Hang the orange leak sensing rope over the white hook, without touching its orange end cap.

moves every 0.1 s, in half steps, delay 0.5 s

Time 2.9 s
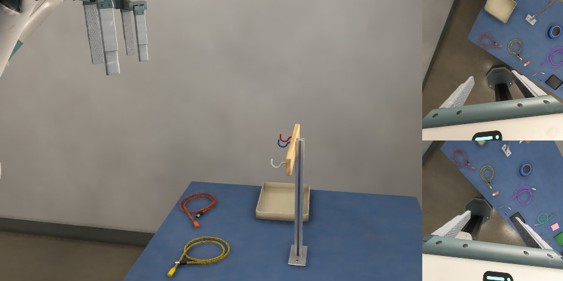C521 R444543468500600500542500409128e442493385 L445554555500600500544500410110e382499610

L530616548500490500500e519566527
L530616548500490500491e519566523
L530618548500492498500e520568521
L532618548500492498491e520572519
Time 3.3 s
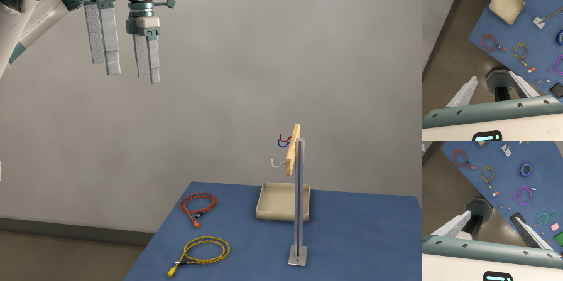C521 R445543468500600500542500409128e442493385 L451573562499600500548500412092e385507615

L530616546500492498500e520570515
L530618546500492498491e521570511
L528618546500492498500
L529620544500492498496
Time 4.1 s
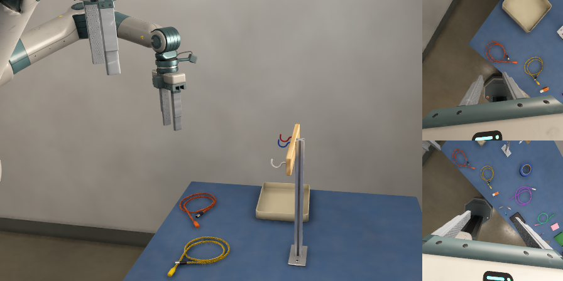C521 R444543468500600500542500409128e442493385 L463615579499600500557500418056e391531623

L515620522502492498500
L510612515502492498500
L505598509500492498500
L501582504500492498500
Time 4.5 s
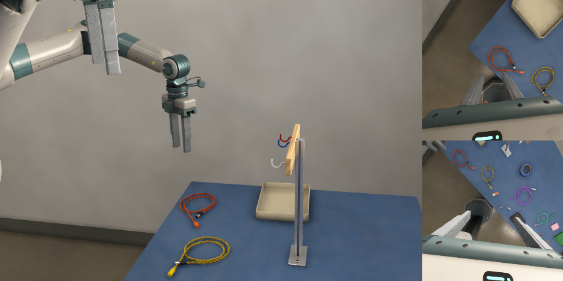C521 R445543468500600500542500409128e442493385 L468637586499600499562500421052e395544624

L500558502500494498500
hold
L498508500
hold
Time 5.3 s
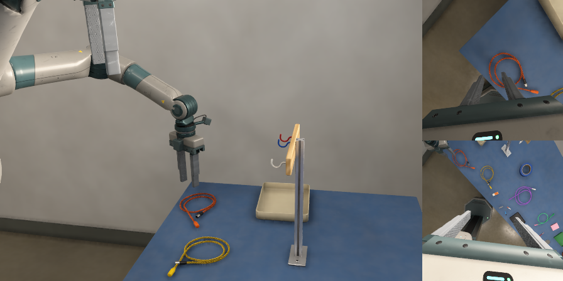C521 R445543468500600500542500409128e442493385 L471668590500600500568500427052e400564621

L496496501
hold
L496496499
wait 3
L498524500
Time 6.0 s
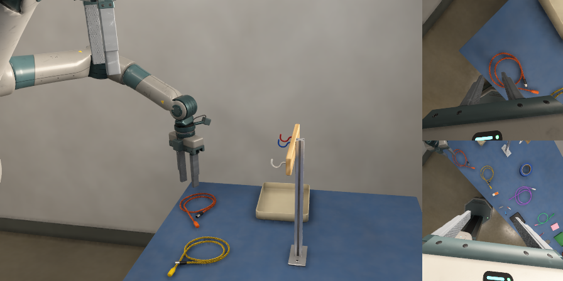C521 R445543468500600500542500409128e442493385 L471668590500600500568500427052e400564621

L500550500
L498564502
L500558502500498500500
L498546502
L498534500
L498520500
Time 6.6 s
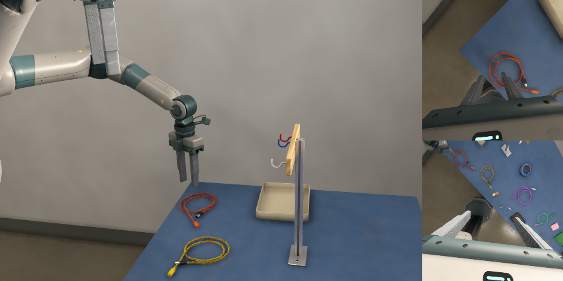C521 R444543468500600500542500409128e442493385 L471668590500600500568500427052e400565621

hold
hold
L498498500500500500460
L498498500500500500460
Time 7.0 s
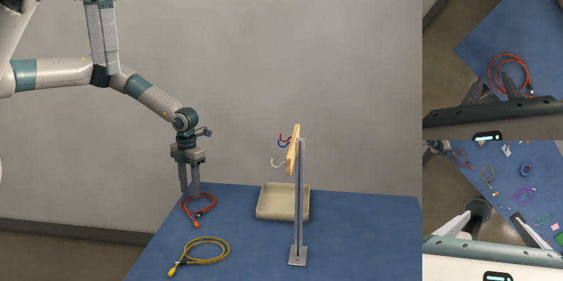C521 R445543468500600500542500409128e442493385 L471679590499600500568500427052e401572619

L498498500500500500460
L498498500500500500483
hold
hold
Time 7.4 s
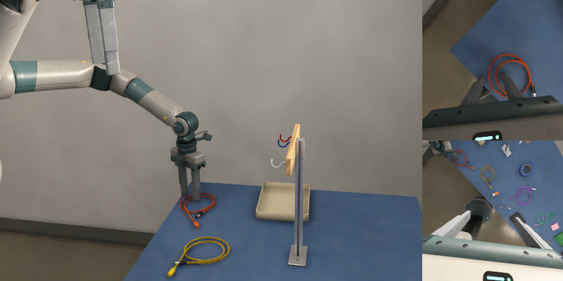C521 R444543468500600500542500409128e442493385 L471682590500600500569500427052e401574619

hold
hold
L501474496497498496500e497484506
L503448490493496491500
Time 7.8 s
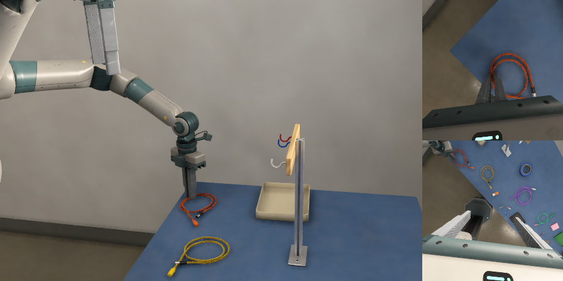C521 R444543468500600500542500409128e442493385 L471682590500600500568500427009e401574619

L507420489491492489500
L510404487491488491500
L512386485491486491500
L512372483491486493500
L512364481491486491500e478430517
L514362482491486491500e480426512
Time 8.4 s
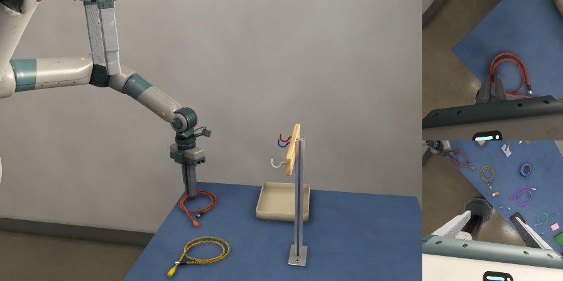C521 R445543468500600500542500409128e442493385 L472677590503600498569497428009e400571620

L514362482491486491500
L514362482491488491500
L515364476491488489500
L516364470491488489500
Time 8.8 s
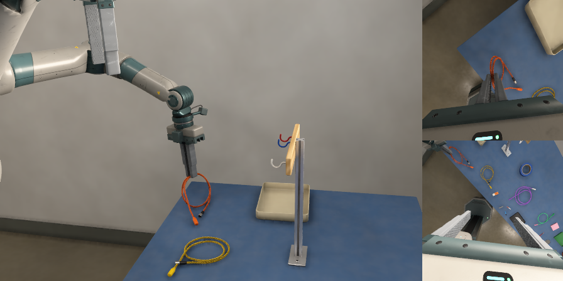C521 R444543468500600500542500409128e442493385 L474657587509599493575489435009e396561625

L520370456491488489500e495440489
L522378440491488489500e505440480
L527392419492488487500e518448470
L529410401492488487500e527454461
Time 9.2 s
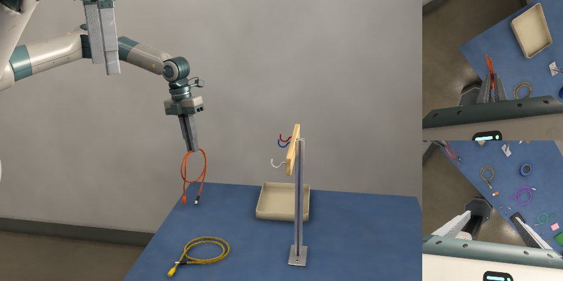C521 R444543468500600500542500409128e442493385 L477633584515598489579481442009e392548627

L531432385492488487500e538462452
L532452375494490487500e545468445
L531470369494490485500e550476440
L531484367492490485500e553482436
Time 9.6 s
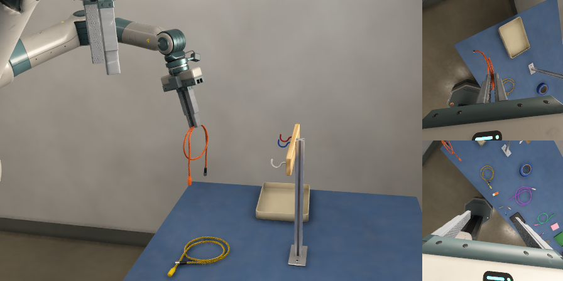C521 R444543468500600500542500409128e442493385 L481610576523596486582473449009e391537626

L529492365492488485500
R496498501 L531494365492488485500
L535494367492490485500
L539494368492490485500
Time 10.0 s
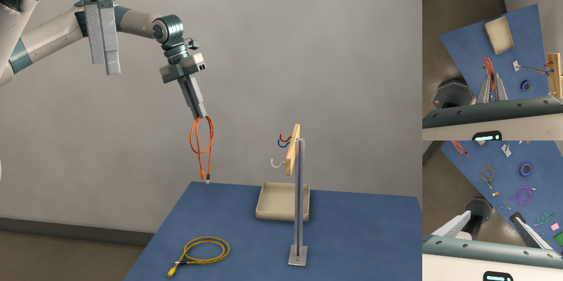C521 R444543468500600500542500409128e442493385 L487599555531594484583465456009e396529618

L547496371494490483500
L552496376494490483500e553498398
L559494387494490483500
L563492399494490483500
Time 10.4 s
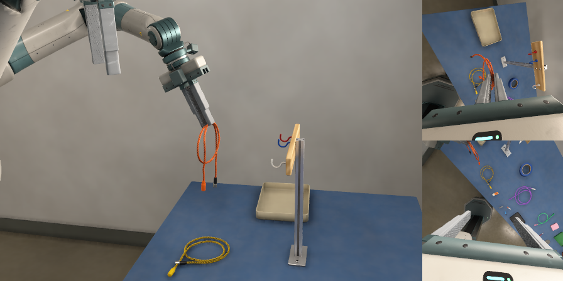C521 R445543468500600500542500409128e442493385 L493598531539590483583457463009e406525605

L565494418494490483500
L563496433494490483500
L556494453494490483500
L546494468496490483500
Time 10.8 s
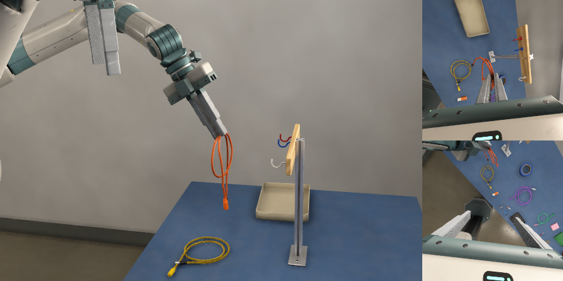C521 R445543468500600500542500409128e442493385 L502598508548586483581449470009e416524588

L528494483498492488500
L511496493
hold
hold
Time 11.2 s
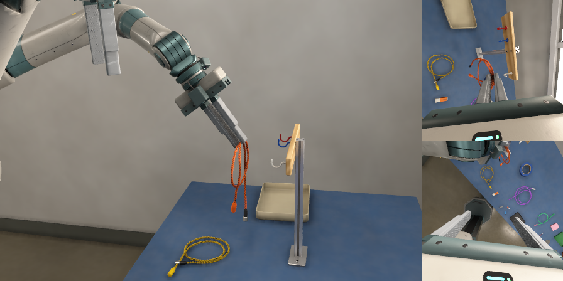C521 R445543468500600500542500409128e442493385 L513597493556581483577441477009e423526572

hold
hold
hold
L498498504
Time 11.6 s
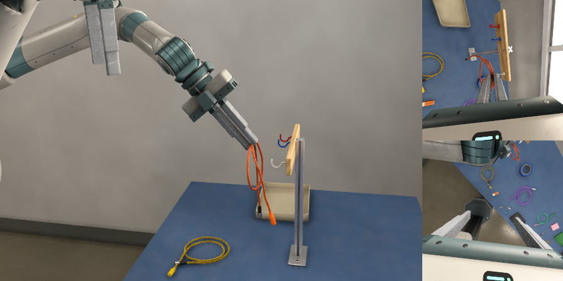C521 R445543468500600500542500409128e442493385 L518597490562577484575436481009e425527566

hold
hold
hold
hold
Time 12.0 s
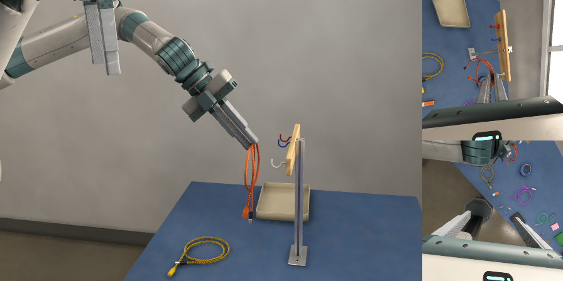C521 R445543468500600500542500409128e442493385 L518597490562577484575436481009e425527566

hold
hold
hold
hold
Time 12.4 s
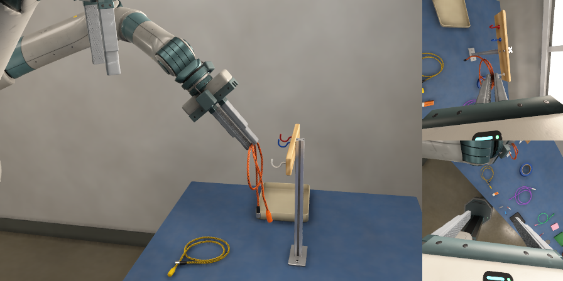C521 R445543468500600500542500409128e442493385 L518597490562577484575436481009e425527567

hold
hold
hold
hold
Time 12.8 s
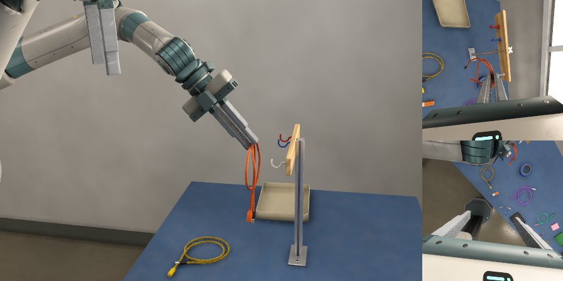C521 R445543468500600500542500409128e442493385 L518597490562577484575436481009e425528567

hold
hold
hold
hold
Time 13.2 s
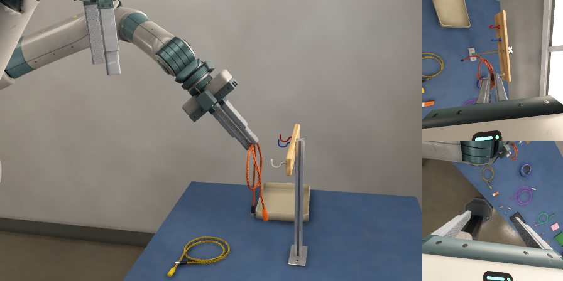C521 R445543468500600500542500409128e442493385 L518597490562577484575436481009e425528567

hold
hold
hold
hold
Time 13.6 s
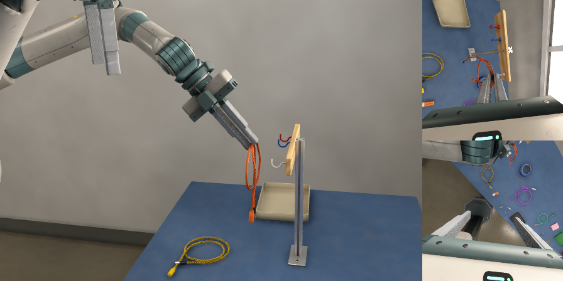C521 R445543468500600500542500409128e442493385 L518597490562577484575436481009e425527567

hold
hold
hold
hold
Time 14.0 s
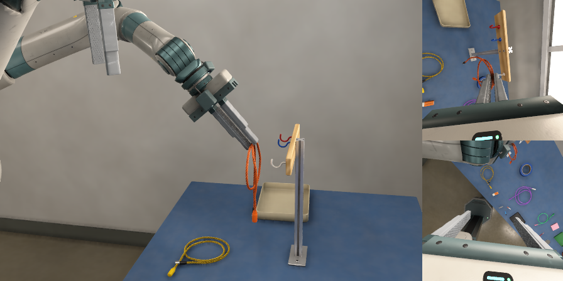C521 R445543468500600500542500409128e442493385 L518597490562577484575436481009e425527567

hold
hold
L513498496498500498500
L529498492
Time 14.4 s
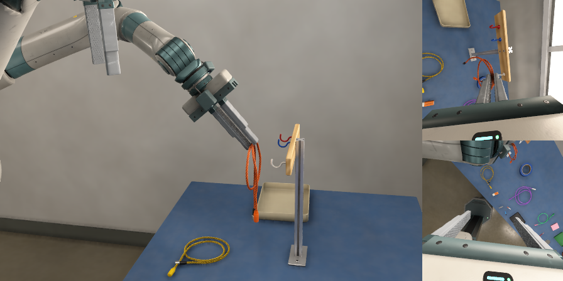C521 R445543468500600500542500409128e442493385 L518597490562577484575436481009e425527567

L542500489
L546500488
L546502488
L544504489501500496500
L533512492
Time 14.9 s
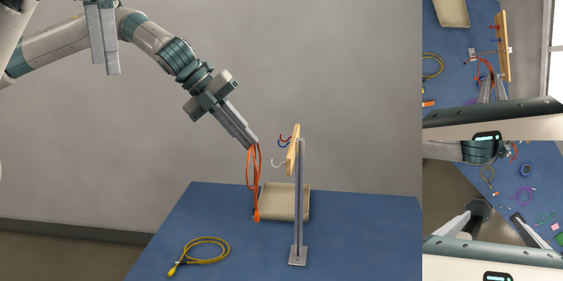C521 R444543468500600500542500409128e442493385 L519597490562577484574436481009e425528566

L523522495
L510528497
L502528500
L496526501
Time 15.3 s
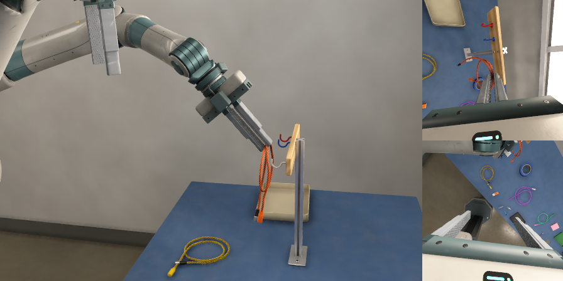C521 R445543468500600500542500409128e442493385 L527597488562577484575436481009e427532560

L494520501
L496512501
hold
hold
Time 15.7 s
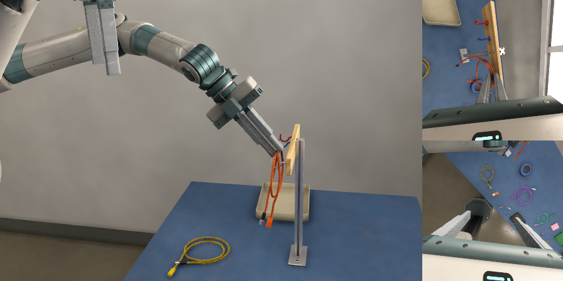C521 R445543468500600500542500409128e442493385 L533601486563576484574435481009e429537556

hold
hold
hold
hold
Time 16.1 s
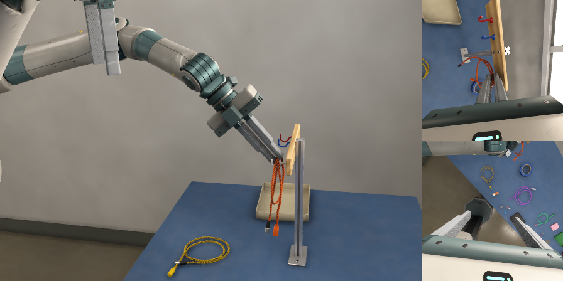C521 R444543468500600500542500409128e442493385 L533606486563576484574435481009e430539556

hold
hold
hold
hold
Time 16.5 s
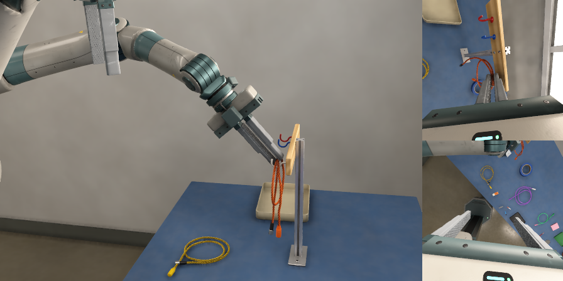C521 R444543468500600500542500409128e442493385 L533606486563576484574435481009e430539556

hold
L496496501500500500513
hold
hold
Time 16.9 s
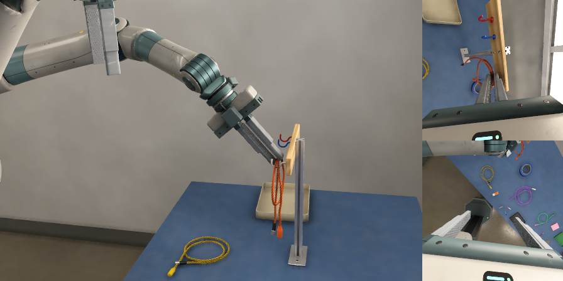C521 R445543468500600500542500409128e442493385 L533606486563576484574435481009e430539556

hold
L494496501
L488486502
L479474505500500500512
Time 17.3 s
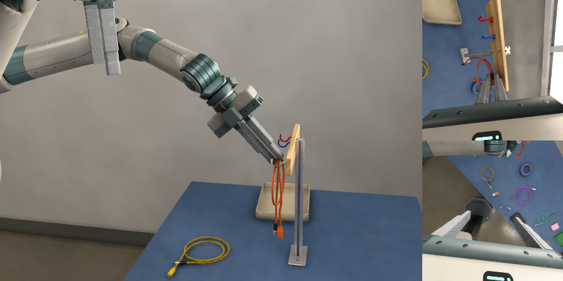C521 R445543468500600500542500409128e442493385 L533606486563576484574435481014e430539556

L466458510
L454446512500500500515e482452530
L442430515e475438537
L433420516500500500512e471432541
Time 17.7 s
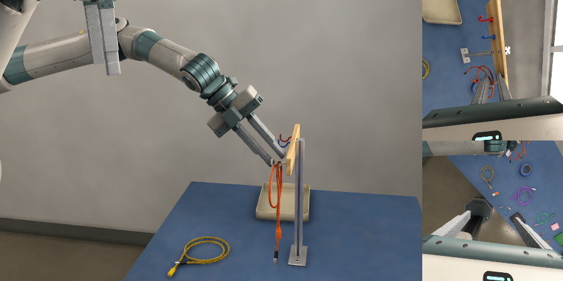C521 R445543468500600500542500409128e442493385 L532606486563576484574435481022e430539556

L433422516e471440539
L444434515e474450531
L463458509
hold
